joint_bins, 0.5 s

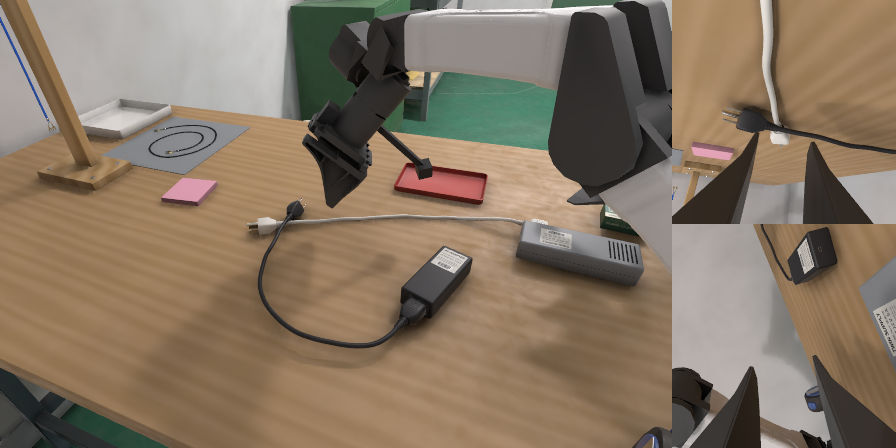R joints 78 -14 158 -36 113 -81, 238 19 122, 56 77 -29, -20 -22 -96, 42. L joints 32 55 41 59 121 43, 564 55 64, 58 24 -78, -32 95 5, 37. Camera 353 539 396, 32 -74 -59, -93 -37 -4

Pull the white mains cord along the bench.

128 128 128 128 128 128 144 129 142 108 134 135 138 126
